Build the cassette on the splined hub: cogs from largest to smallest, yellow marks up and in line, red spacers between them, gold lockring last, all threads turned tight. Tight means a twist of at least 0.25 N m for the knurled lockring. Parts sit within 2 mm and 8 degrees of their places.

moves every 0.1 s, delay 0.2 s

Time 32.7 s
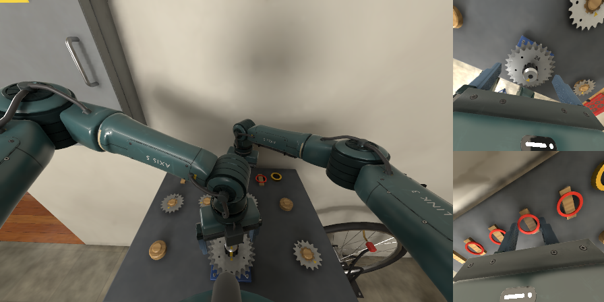C535 R514612365500600501596501472043e565547310 L499596296500600500598500522106e425522306 E500535

R494471466 L452495511e451497478
R493476459e522483495 L453497512
R493481455 L453497512
R493485453 L452498512
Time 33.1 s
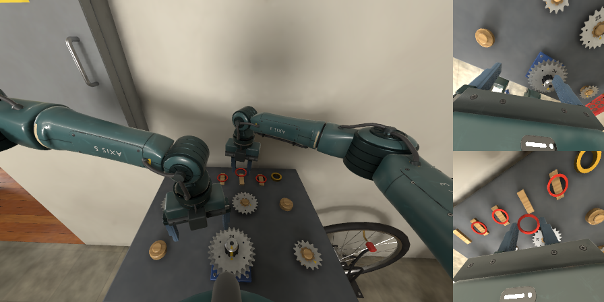C535 R512598354500600501596500472043e574540308 L480592300501600500598499522106e403521297 E500535

R492488452 L452499512
R492491452 L454500512
R492493451 L456501511e470508469
R492494451 L462502510501500501500e477505473
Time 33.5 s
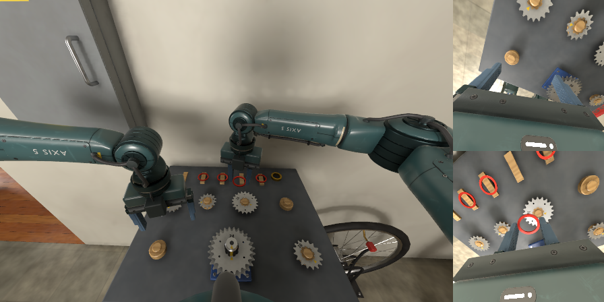C535 R509592334500600501596500472043e580536307 L459591306501600499598499522106e386525284 E500535

R492496451 L470502508
R492498451 L481502505
R492499451 L491500502
R492500455 L498500501
